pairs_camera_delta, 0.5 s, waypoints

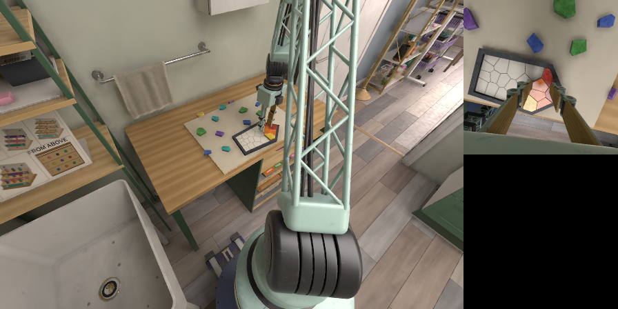R 190 -166 1074, 0 63 77, 75 -51 42, 53. Base. Camera 784, 0 -63 -77

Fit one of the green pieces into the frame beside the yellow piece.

position x=-29 y=-48 z=+10 rotation rx=+0.2 ry=-2.5 rz=-3.3 grip=+9 | base forward=+0 left=+0 turn_left=+0.0
